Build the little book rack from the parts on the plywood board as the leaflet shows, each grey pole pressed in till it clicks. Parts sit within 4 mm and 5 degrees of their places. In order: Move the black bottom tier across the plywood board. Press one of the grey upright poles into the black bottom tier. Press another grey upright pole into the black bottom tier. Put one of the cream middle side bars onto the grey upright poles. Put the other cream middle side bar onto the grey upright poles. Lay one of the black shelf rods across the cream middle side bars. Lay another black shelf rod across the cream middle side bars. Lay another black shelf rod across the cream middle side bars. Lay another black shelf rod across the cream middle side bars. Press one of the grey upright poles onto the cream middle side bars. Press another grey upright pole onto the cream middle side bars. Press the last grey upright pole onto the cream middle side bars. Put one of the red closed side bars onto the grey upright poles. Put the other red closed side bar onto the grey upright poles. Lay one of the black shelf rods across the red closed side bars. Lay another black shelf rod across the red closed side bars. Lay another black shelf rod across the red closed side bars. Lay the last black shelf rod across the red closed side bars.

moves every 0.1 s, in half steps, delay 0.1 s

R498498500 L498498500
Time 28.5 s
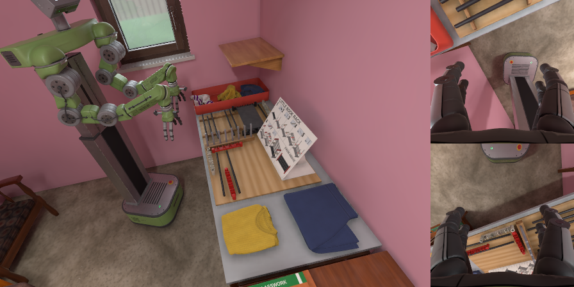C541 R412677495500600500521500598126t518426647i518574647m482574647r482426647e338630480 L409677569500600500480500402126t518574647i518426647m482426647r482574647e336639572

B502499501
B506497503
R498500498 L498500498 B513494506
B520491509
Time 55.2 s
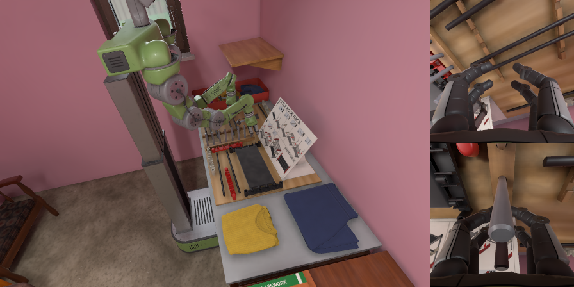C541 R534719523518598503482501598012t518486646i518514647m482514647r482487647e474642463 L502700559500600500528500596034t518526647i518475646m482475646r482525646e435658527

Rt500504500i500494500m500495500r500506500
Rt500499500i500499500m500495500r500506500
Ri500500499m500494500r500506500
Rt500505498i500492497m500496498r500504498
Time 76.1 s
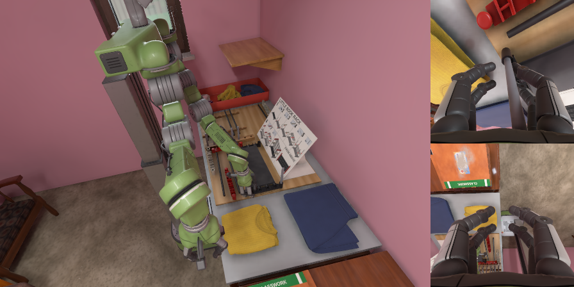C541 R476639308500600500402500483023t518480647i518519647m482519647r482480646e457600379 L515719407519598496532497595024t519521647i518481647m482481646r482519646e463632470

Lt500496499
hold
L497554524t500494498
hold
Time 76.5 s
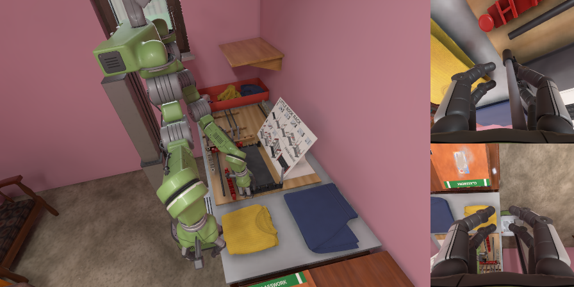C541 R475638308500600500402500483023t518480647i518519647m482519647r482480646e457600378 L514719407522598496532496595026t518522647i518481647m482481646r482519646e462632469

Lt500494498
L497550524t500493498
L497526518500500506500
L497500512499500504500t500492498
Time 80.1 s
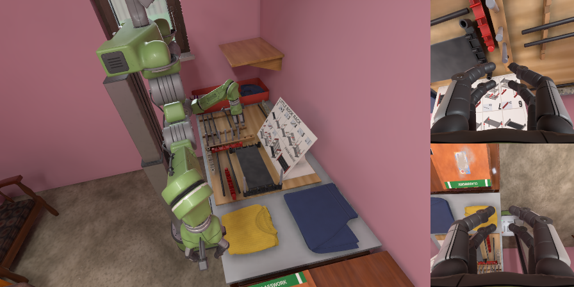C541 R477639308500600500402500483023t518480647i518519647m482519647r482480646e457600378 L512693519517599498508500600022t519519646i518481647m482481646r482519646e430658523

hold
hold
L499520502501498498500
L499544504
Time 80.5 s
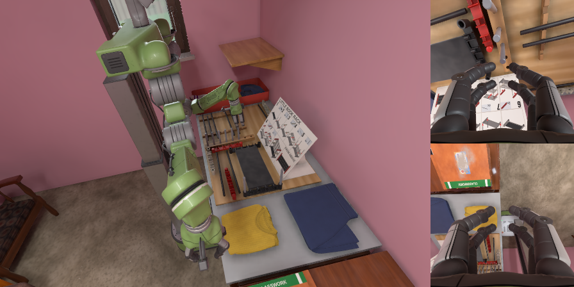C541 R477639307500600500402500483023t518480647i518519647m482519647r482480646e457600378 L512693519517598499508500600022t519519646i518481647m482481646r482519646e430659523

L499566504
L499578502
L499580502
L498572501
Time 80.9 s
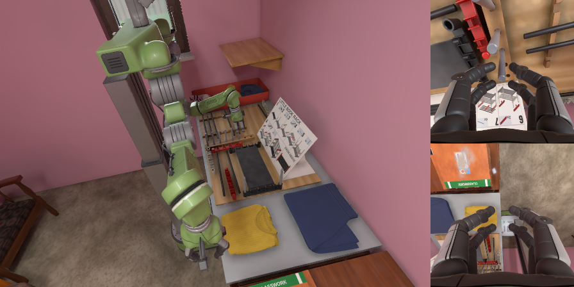C541 R477639308500600500402500483023t518480647i518519647m482519647r482480646e457600379 L513708519517598499507499600022t519519646i518481647m482481646r482519646e427660524

L498558501
L498540501
L499520502
hold
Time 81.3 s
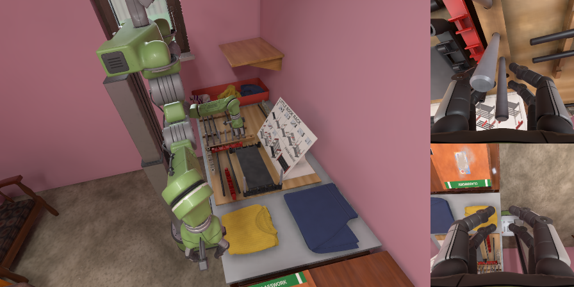C541 R477639308500600500402500483023t518480647i518519647m482519647r482480646e457600378 L513719519517598499507499600022t519519646i518481647m482481646r482519646e425661524

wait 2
Lt500496501i500505500m500504501r500496501
L498500501
Lt500496500i500505500m500504500r500496500
Lt499494500i500505500m500506500r500494500
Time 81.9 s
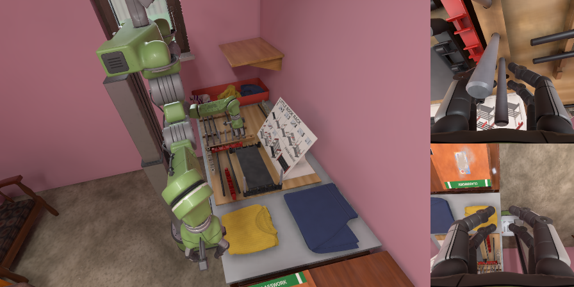C541 R477639308500600500402500483023t518480647i518519647m482519647r482480646e457600378 L513719519518598499507499600016t519516647i518484647m482483647r482517647e425661524

Lt499494500i500505500m500506500r500494500
Lt500495500i500505500m500505500r500495500
Lt500500499i500500499m500506500r500494500
Lm500506500r500494500
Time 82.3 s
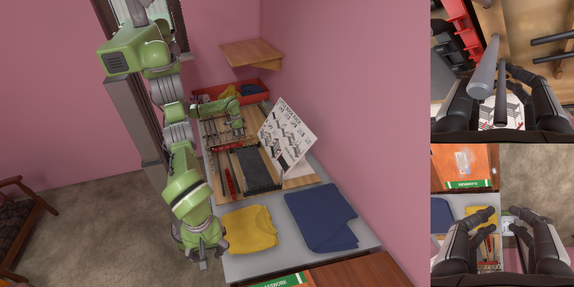C541 R477639308500600500402500483023t518480647i518519647m482519647r482480646e457600378 L513719519518598499507499600009t518511647i518487648m482489647r482511647e425661524

Lm500506500r500494500
Lt500492498i500510497m500506497r500494497
Lt500487495i500517493m500513492r500487492
Lt500484494i500522491m500518489r500482489
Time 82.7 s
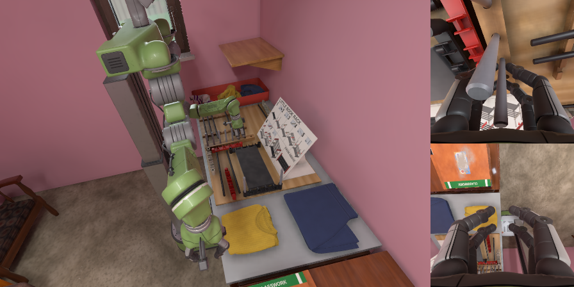C541 R477639308500600500402500483023t518480647i518519647m482519647r482480646e457600378 L513719519518598499507499600009t518511646i518487646m482494647r482507647e425661524

L498488501i500522490
L498466501
L502444501
L504426499t500486493r500484491
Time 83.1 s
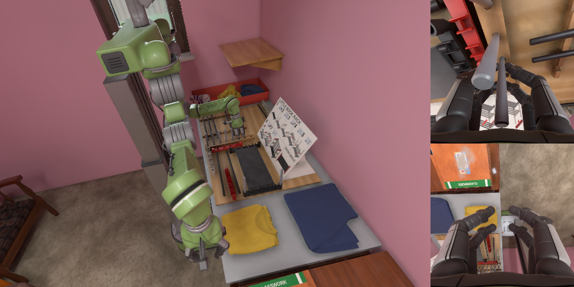C541 R477639308500600500402500483023t518480647i518519647m482519647r482480646e457600378 L513716519518598499507499600006t518510647i518488647m482495646r482505646e425661524

L515424492
L532436482
L556460472
L575484463
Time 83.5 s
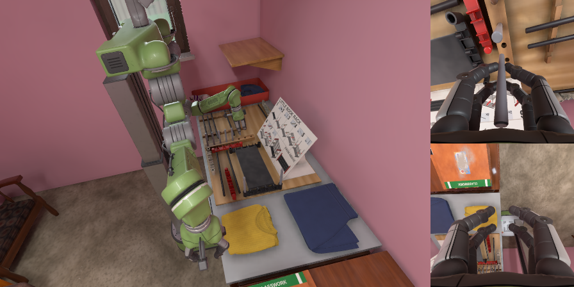C541 R476639308500600500402500483023t518480647i518519647m482519647r482480646e457600378 L515703518518598499507499600006t518510647i518488647m482495645r482505645e430660523

L585502457
L585508455
L578512460500498500500
L566518465
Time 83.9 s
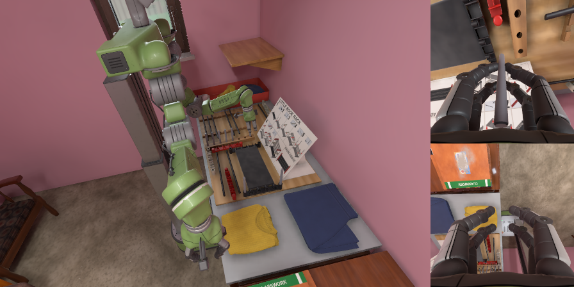C541 R477639308500600500402500483023t518480647i518519647m482519647r482480646e457600379 L533701509517598500507499600006t518510647i518488647m482495645r482505645e448657520

L546522476
L524528488
L507526496499500498500
L500514500
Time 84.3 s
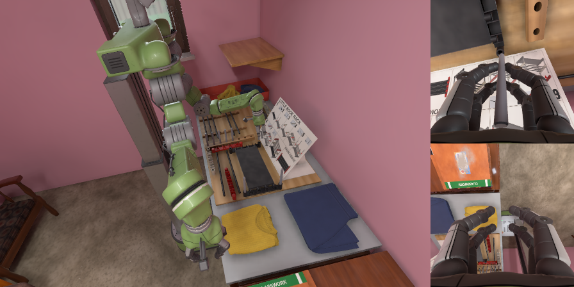C541 R477639307500600500402500483023t518480647i518519647m482519647r482480646e457600379 L544705503517599500506499600006t518510647i518488647m482495645r482505645e458654518

hold
hold
hold
L498508499
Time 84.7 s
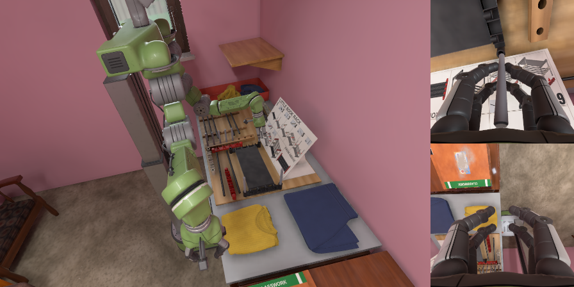C541 R477639308500600500402500483023t518480647i518519647m482519647r482480646e457600379 L544707503517598500506499600006t518510647i518488647m482495645r482505645e458654518

L496516499500502500500
L496520499
L498516501
L498516501
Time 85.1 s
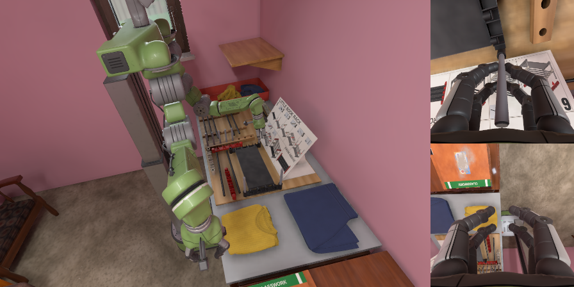C541 R477639307500600500402500483023t518480647i518519647m482519647r482480646e457600379 L544710503517599500507499600006t518510647i518488647m482495645r482505645e458655518

L498516501
L498510501
hold
hold
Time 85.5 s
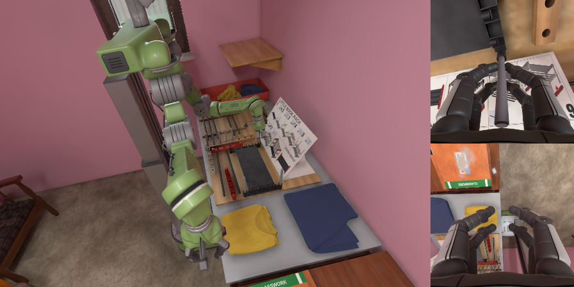C541 R477639308500600500402500483023t518480647i518519647m482519647r482480646e457600379 L544713502517599500507499600006t518510647i518488647m482495645r482505645e457655518

L498500501t500489496i500516494m500512494r500487494
L498502501t500496498i500506498m500504498r500496498
L498504501t500501500i500499500m500499500r500501500
L498506501t500501500i500499500m500499500r500501500
L498512501t500502500i500498500m500499500r500502500
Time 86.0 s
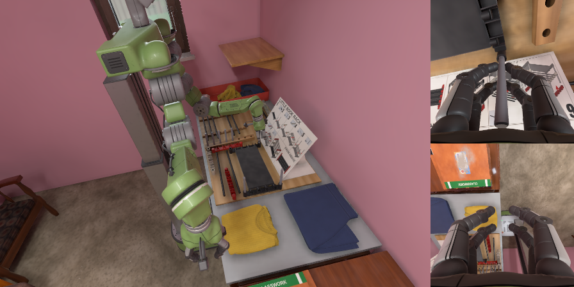C541 R477639308500600500402500483023t518480647i518519647m482519647r482480646e457600379 L544713502517598500507499600007t518510647i518487647m482494646r482506646e458655518

L498514501t500502500i500498500m500498500r500502500
L498514501t500506500i500495500m500493500r500507500
L498514501t500507499i500493499m500489500r500510500
L497516503t500506500i500496500r500509501
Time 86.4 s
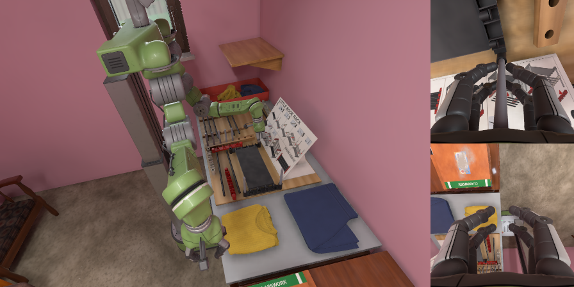C541 R477639308500600500402500483023t518480647i518519647m482519647r482480646e457600379 L544716502517598499507499600014t518514647i518483647m482491646r482510646e457655518

L495522503t500503500i500499500m500494501r500506501
L495528503m500497501
L495534503
L493540504r500501500
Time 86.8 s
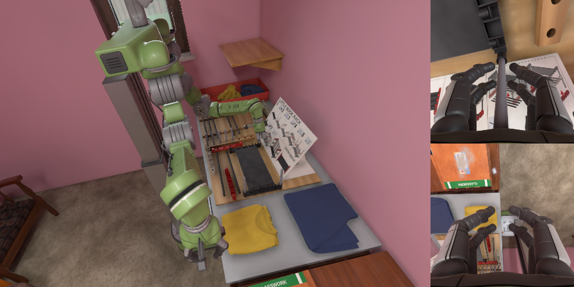C541 R476639307500600500402500483023t518480647i518519647m482519647r482480646e457600379 L545717502518598499507499600024t518520647i518480647m482482646r482518647e458655517

L492544506
L492552506
L492556506
L490558506
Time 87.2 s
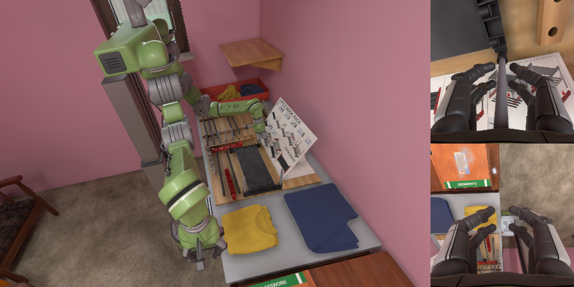C541 R475639307500600500402500483023t518480647i518519647m482519647r482480646e457600379 L545717502519598499507500600023t518520647i518480647m482481647r482519647e459654517

hold
hold
L490532506501500502500
L493504504
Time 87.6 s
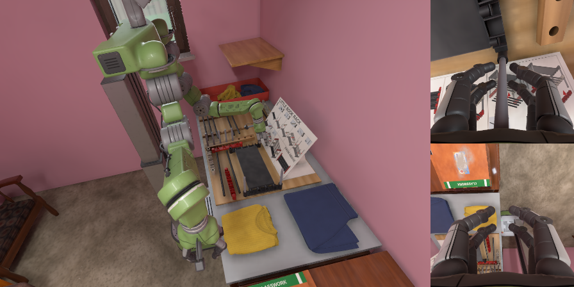C541 R475639307500600500402500483023t518480647i518519647m482519647r482480646e457600379 L545717502519598499507500600023t518520647i518480647m482481647r482519647e459654517

L501478502501500498500
L504448499
L500418500
L494402500
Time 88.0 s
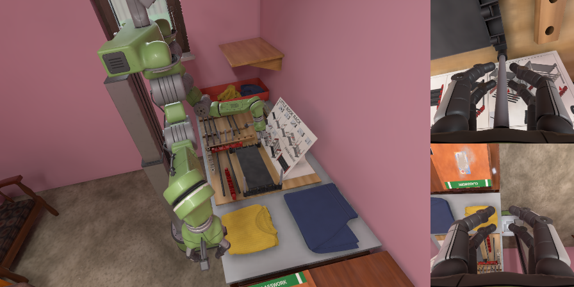C541 R477639308500600500402499483023t518480647i518519647m482519647r482480646e457600379 L545715502518598499508500600023t518520647i518480647m482481647r482519647e458655518

L493398502
L493398502500498500500
L481414509500494500500
L465434515499490502500e491500502
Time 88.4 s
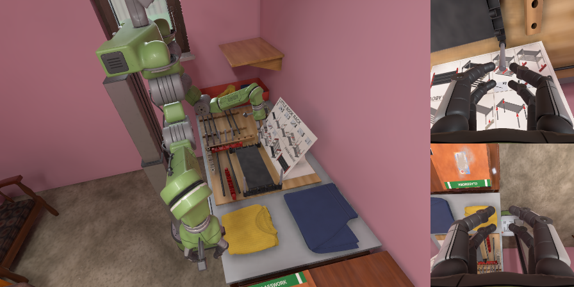C541 R476639307500600500402500483023t518480647i518519647m482519647r482480646e457600379 L545695502519598499507500600023t518520647i518480647m482481647r482519647e460652517

L441464525501486502500e465512507
L420492532501480502500e440520512
L409514537499478502500e420524517
L404526539499476502500e412524519
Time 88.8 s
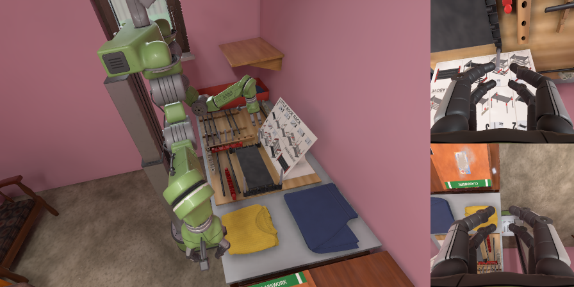C541 R477639308500600500402500483023t518480647i518519647m482519647r482480646e457600379 L534684506519598501497500600023t518520647i518480647m482481647r482519647e453654519

L404530539501476502500e410520518
L408530538501476502500e410516516
L420528534499478502500e417510514
L430524528499482502500e428506511
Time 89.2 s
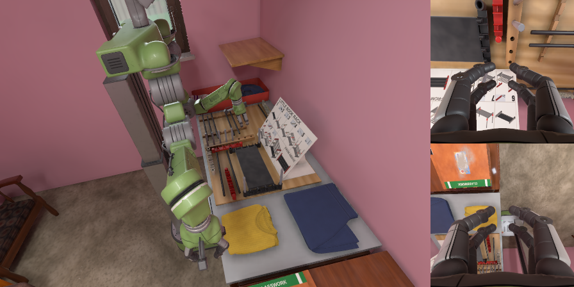C541 R476639308500600500402500483023t518480647i518519647m482519647r482480646e457600378 L514689514518598504480500598023t518520647i518480647m482481647r482519647e434659522

L444518522499486502500e444502507
L458512517499490502500e461502506
L478506511
hold
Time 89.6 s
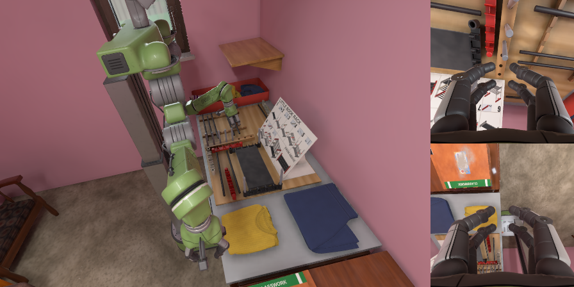C541 R476639308500600500402500483023t518480647i518519647m482519647r482480646e457600378 L503693518517598505470500595023t518520647i518480647m482481647r482519647e421660524

hold
hold
hold
hold
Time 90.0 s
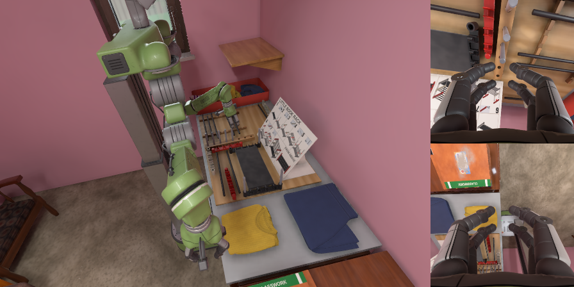C541 R477639308500600500402500483023t518480647i518519647m482519647r482480646e457600378 L502693519517598505469500595023t518520647i518480647m482481647r482519647e420660524

hold
L499502502
hold
L499500502
hold
L498502501
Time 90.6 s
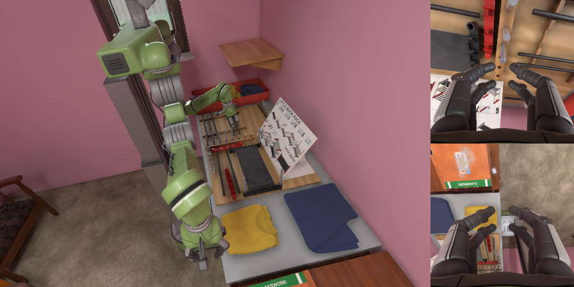C541 R476639308500600500402500483023t518480647i518519647m482519647r482480646e457600378 L502693519517598505469500595023t518520647i518480647m482481647r482519647e420660524

L498520501500498500500
L499542504
L499566504
L498580501
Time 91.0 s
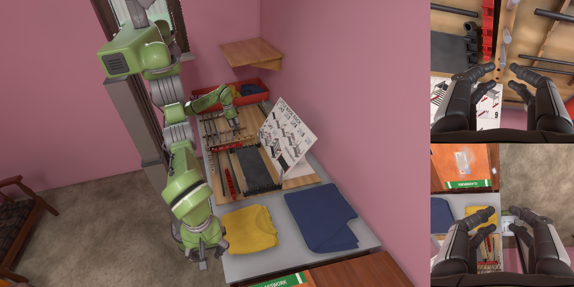C541 R476639307500600500402500483023t518480647i518519647m482519647r482480646e457600378 L502699519516598506469500595023t518520647i518480647m482481647r482519647e419660524

L498582501
L498574501
L498558501
L498540501
